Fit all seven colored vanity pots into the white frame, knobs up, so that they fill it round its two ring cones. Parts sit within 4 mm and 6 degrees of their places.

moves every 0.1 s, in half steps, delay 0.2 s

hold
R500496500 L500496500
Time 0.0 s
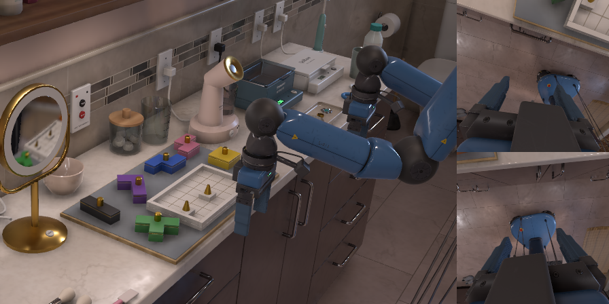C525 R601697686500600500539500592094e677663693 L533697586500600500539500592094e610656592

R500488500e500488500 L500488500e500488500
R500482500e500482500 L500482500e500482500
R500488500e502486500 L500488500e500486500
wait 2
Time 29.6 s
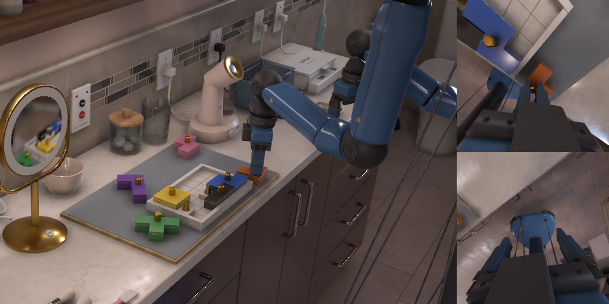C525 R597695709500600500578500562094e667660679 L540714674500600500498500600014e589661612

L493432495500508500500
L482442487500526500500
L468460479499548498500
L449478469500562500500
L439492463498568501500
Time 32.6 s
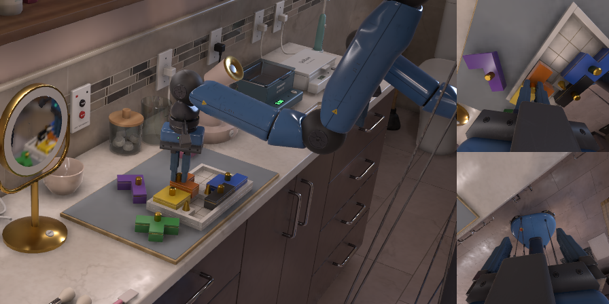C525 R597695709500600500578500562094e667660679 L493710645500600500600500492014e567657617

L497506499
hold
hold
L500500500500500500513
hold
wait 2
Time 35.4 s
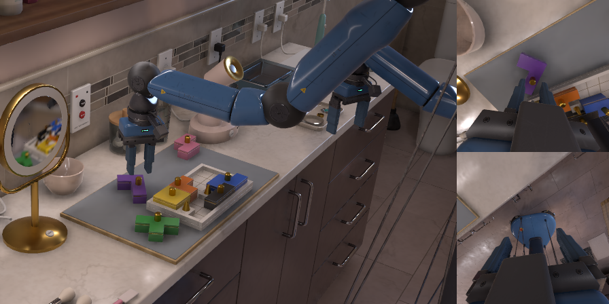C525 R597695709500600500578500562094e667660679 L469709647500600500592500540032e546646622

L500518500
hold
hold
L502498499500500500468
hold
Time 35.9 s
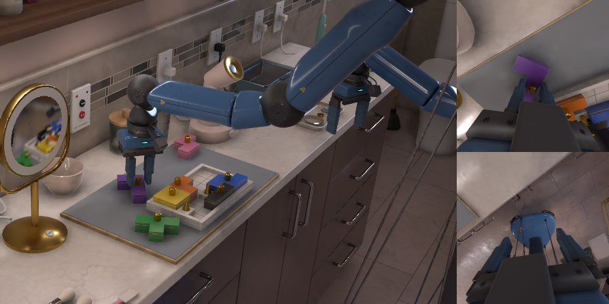C525 R597695709500600500578500562094e667660679 L469715647500600500592500540032e545646623

hold
hold
hold
hold
hold
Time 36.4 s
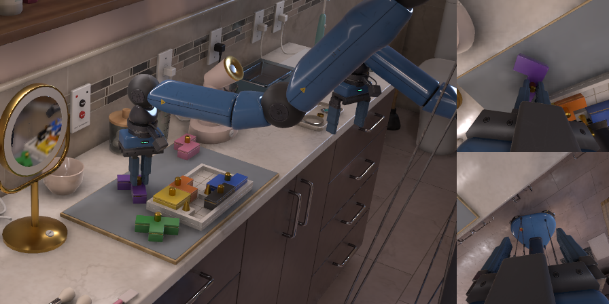C525 R597695709500600500578500562094e667660679 L470714647500600500592500540014e545646622

hold
L500484500
L500466500
L504442503500498500500
L513426507500492500500
L535438518499476498500
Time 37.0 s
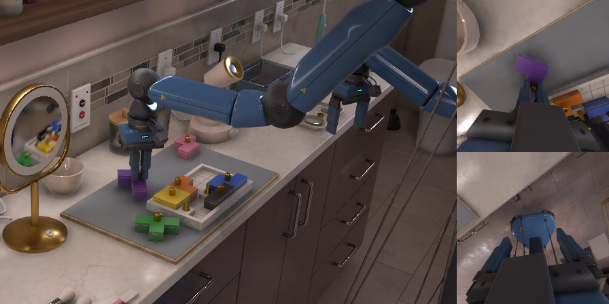C525 R597695709500600500578500562094e667660679 L470707647500600500592500540014e546647622

L558462528499462498500
L577482538500452500500
L586494542500446500500
L590500544500444500500
L590500544500444500500
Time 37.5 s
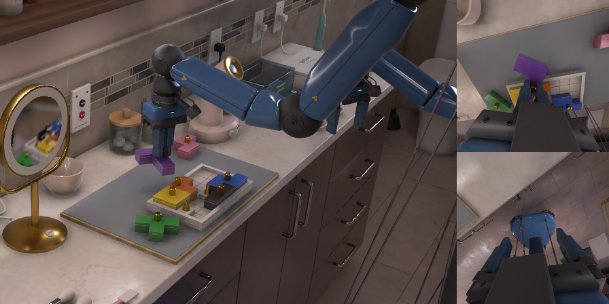C525 R597695709500600500578500562094e667660679 L486698655500600500570500571014e558653623

L590500544501446497500
L587502544502450499500
L576510539500464500500
L560518531500482500500
L535524518502492499500
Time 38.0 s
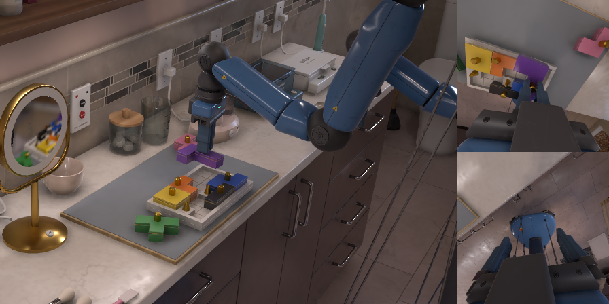C525 R597695709500600500578500562094e667660679 L510699667500600499531501595014e574658621

L515528506
L503518501
hold
hold
hold
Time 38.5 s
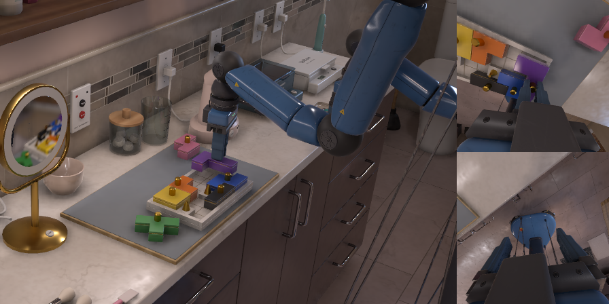C525 R597695709500600500578500562094e667660679 L515704669500600500527500596014e577659620

hold
hold
L500502500500502500500
L500506500
L500508500
L502510499
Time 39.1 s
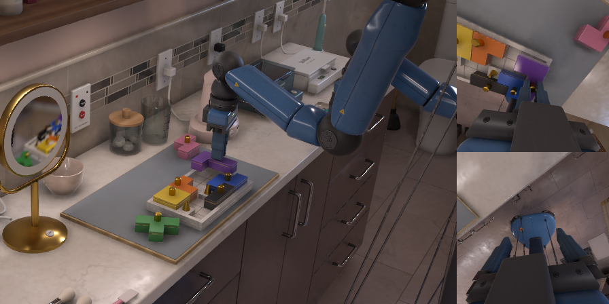C525 R597695709500600500578500562094e667660679 L515704669500600500528500596014e577659620

L502508499
hold
hold
hold
L500510500
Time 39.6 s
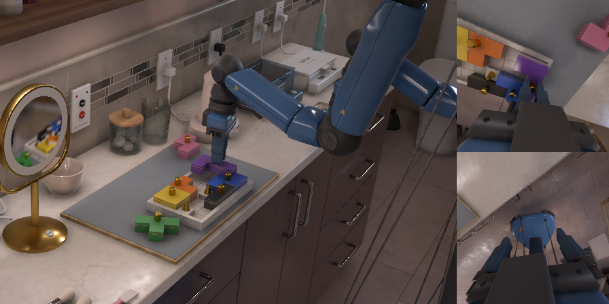C525 R597695709500600500578500562094e667660679 L515706669500600500528500596014e577659620

L500520500
L501520502
L499516503
L499510503
L499506503
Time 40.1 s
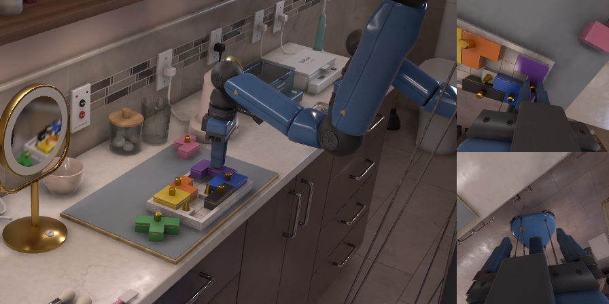C525 R597695709500600500578500562094e667660679 L515711670500600500528500596014e577659620

hold
hold
hold
L500502500500500500513
hold
hold
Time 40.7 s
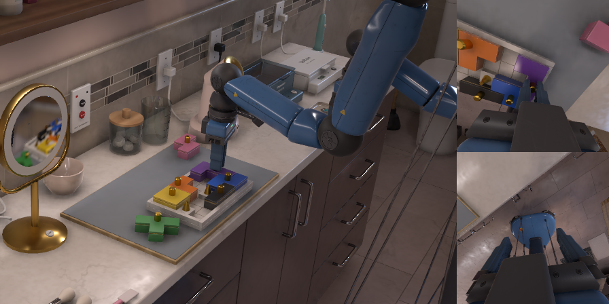C525 R597695709500600500578500562094e667660679 L515711670500600500528500596014e577659620

hold
L500496500
L500482500
L499470503
L491468521
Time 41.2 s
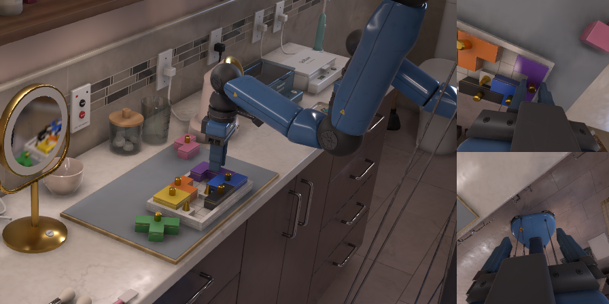C525 R597695709500600500578500562094e667660679 L515710670500600500528500596027e577659620

L479472541500500500505
L466482566500498500500
L455494586
L451500595500496500500
L451500595
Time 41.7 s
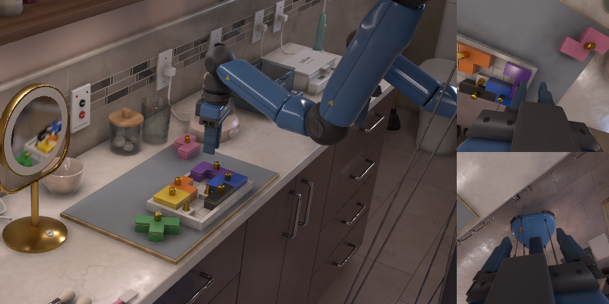C525 R597695709500600500578500562094e667660679 L508704684500600500528500596032e567654631

L454500591500498500500
L457504585500496500500
L468508563
L480512538
L492508518
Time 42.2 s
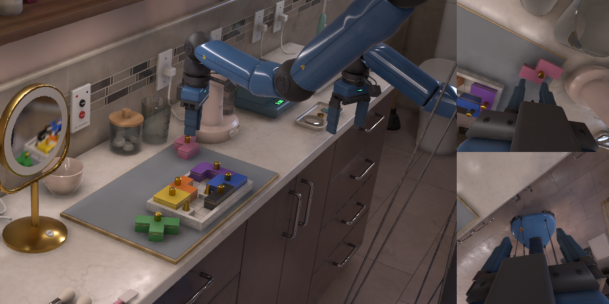C525 R597695709500600500578500562094e667660679 L496706707501600499524501597032e551638651

hold
hold
hold
hold
hold
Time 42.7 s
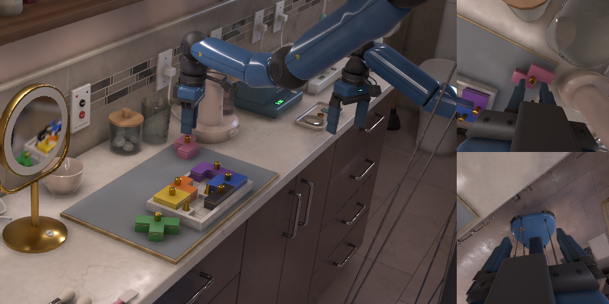C525 R597695709500600500578500562094e667660679 L495707709500600500524500597032e549636653

L498516501
L499530498
L501534497
L500532500
L500518500
hold
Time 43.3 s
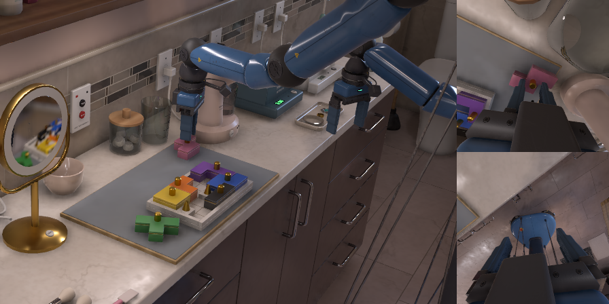C525 R597695709500600500578500562094e667660679 L495713709500600499524501597032e548634654

hold
L502500499500500500468
hold
hold
hold
hold
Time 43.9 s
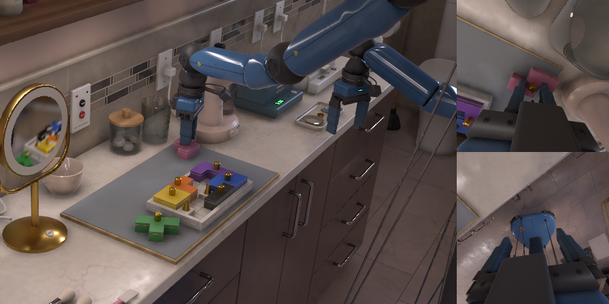C525 R597695709500600500578500562094e667660679 L495715709500600499524500597032e548634654

hold
L500498500
hold
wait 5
L500480500
L501460497
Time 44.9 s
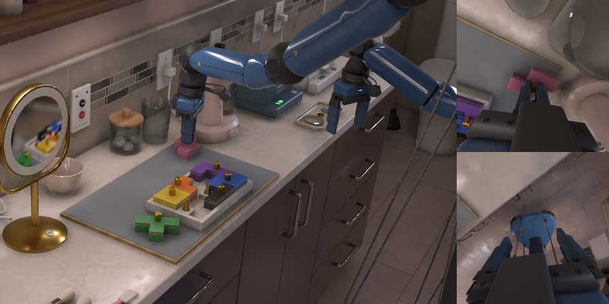C525 R597695709500600500578500562094e667660679 L495715709500600499524500597014e548634654

L502438492
L503424480
L507440451
L513468420500500500500
L515488401
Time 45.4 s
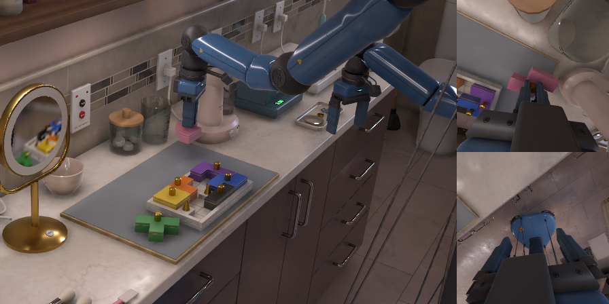C525 R597695709500600500578500562094e667660679 L495699704500600500524500597014e552641648

L515498394
L516502391
L516502391
L517502393
L515500394
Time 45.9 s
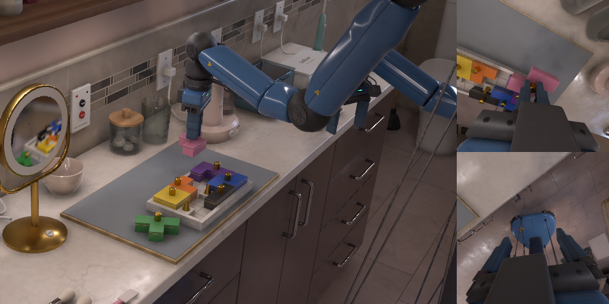C525 R597695709500600500578500562094e667660679 L499698675500600500524500597014e563653629

L515500394
L514500392
L514502392
L515502394
L515508406
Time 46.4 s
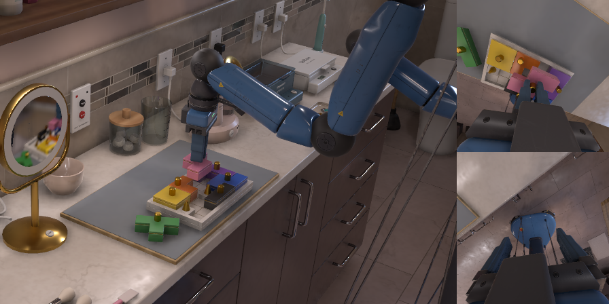C525 R597695709500600500578500562094e667660679 L504698646500600500524500597014e575659615

L512516421
L507526451
L503530480
L500520496
hold
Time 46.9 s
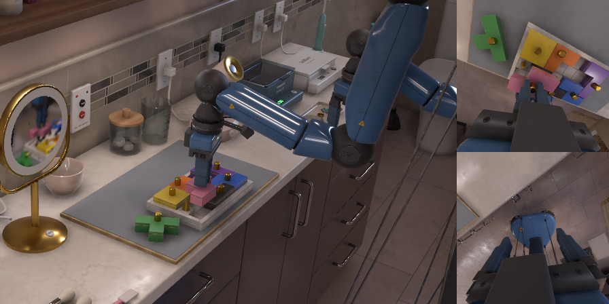C525 R597695709500600500578500562094e667660679 L506703628500600500524500597014e582660610

hold
L500500500
hold
L501502502
L501504502
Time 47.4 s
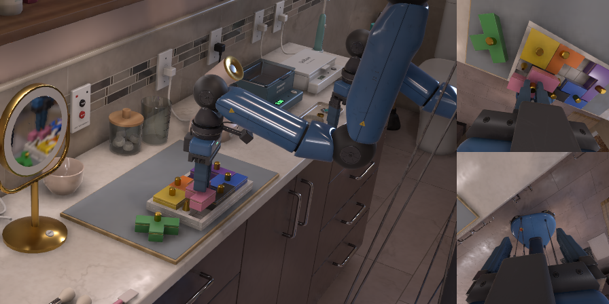C525 R597695709500600500578500562094e667660679 L506704628500600500524500597014e583660610

L501508502
L500512500
L500518500
L502522499
L502522499
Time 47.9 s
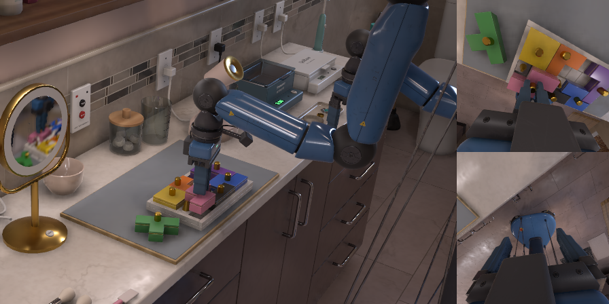C525 R597695709500600500578500562094e667660679 L506707629500600500524500597014e583660610

L500518500
L500510500
L500506500
hold
hold
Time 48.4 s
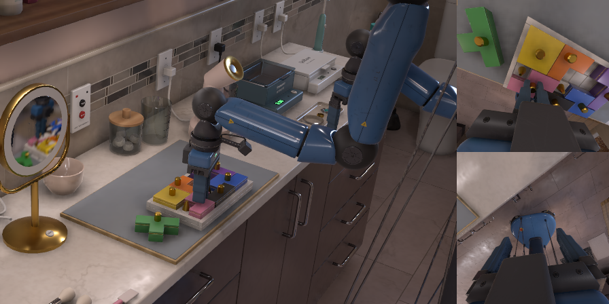C525 R597695709500600500578500562094e667660679 L506712629500600500524500597014e584660610

L500500500500500500513
hold
hold
hold
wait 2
L502498499
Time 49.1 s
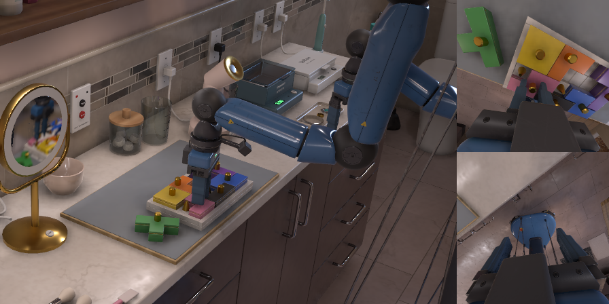C525 R597695709500600500578500562094e667660679 L506712629500600500524500597027e583660610

L502484499
L499470498500498500500
L487466489500494500500
L471470475500490500505
L449482457500480500500
L434494440500470500500
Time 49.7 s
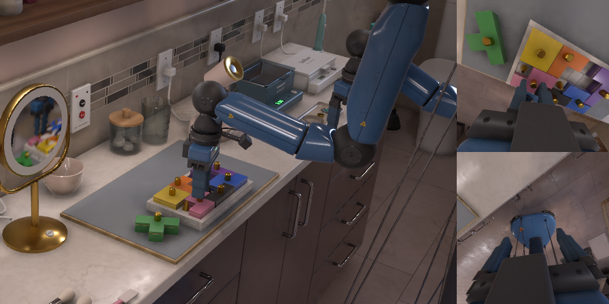C525 R597695709500600500578500562094e667660679 L504706627500600500521500598027e580660610

L428502434500466500500
L430506438500466500500
L450510454500472500500
L471510472498478501500
L487506489498488501500
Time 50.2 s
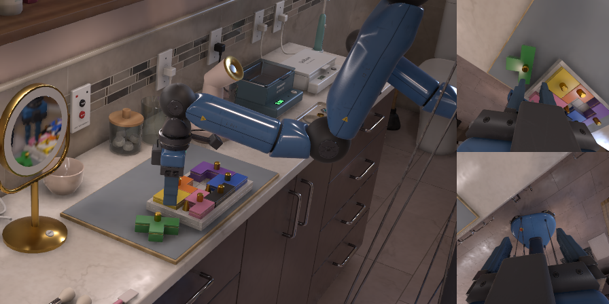C525 R597695709500600500578500562094e667660679 L486705611501600500493500600032e565656608

hold
hold
hold
hold
hold
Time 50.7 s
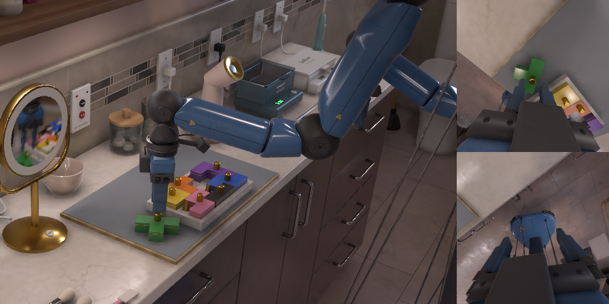C525 R597695709500600500578500562094e667660679 L484707609500600500485500599032e563656608

hold
L502502499
hold
L500500500500498500500
hold
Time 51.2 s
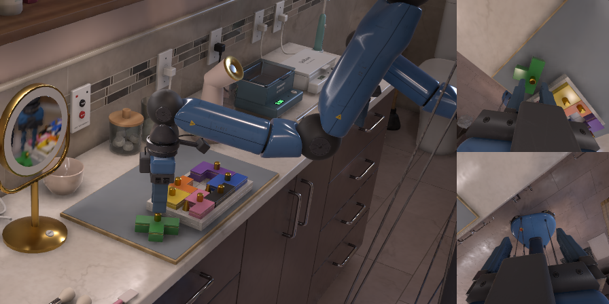C525 R597695709500600500578500562094e667660679 L484707609500600500486500599032e563656608

hold
L500514500
L500528500
L502534499
L502532499
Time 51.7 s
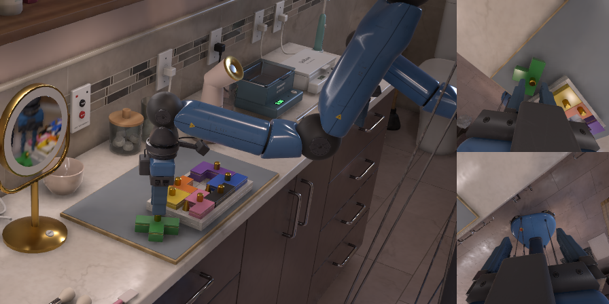C525 R597695709500600500578500562094e667660679 L484710609500600500485500599032e563656608

L500518500
L500504500
hold
L500500500500500500468
hold
hold
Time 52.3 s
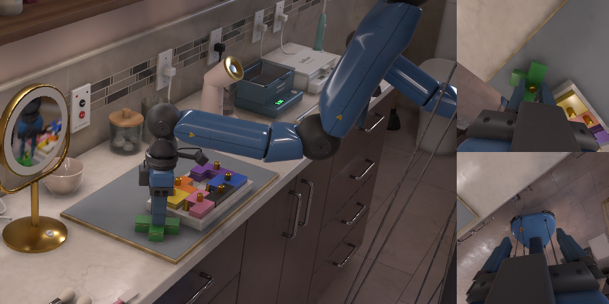C525 R597695709500600500578500562094e667660679 L484715609500600500485500599032e564656608

hold
hold
hold
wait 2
L500484500
L500466500
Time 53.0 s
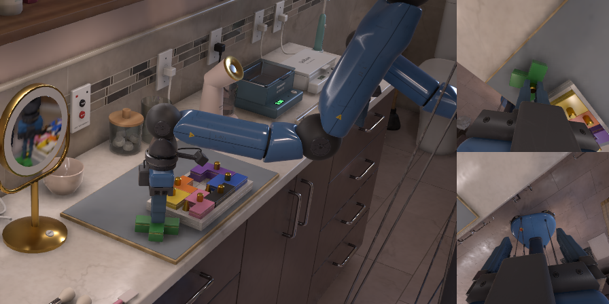C525 R597695709500600500578500562094e667660679 L484715609500600500485500599014e564656608

L501448502500502500500
L505438504500508500500
L507446512500526500500
L511462521500544500500
L517476532500558500500
